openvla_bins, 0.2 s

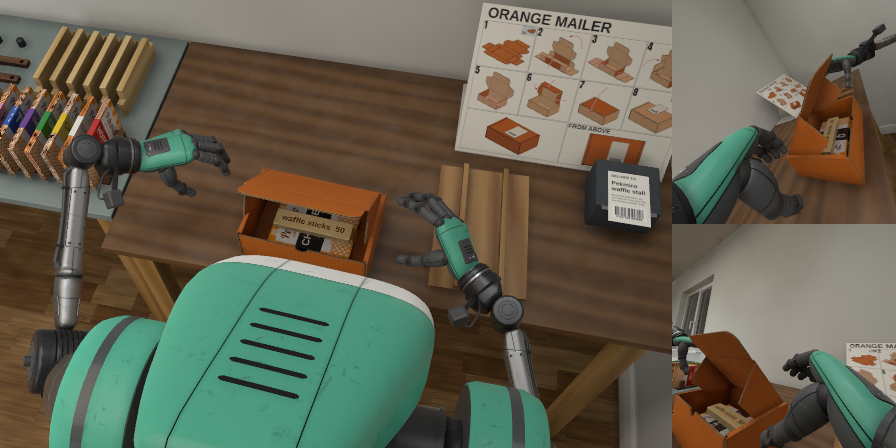R 119 12 1160, -73 -17 66, 2 -97 -24, 88, tips 15 -5 125, 21 98 125, 4 98 125, -13 99 122, -28 99 105. L -233 -80 1215, 43 40 81, -83 53 18, 61, tips 15 -9 124, 21 -84 125, 4 -85 125, -13 -85 121, -27 -83 111. Base. Camera 1890, -1 -52 -85

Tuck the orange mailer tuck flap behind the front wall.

125 126 128 131 123 138 232 128 128 128 128 128 128 128 128 128 128 128 128 128 128 128 129 122 122 128 122 121 160 128 128 128 128 128 128 128 128 128 128 128 128 128 128 128 128 128 128
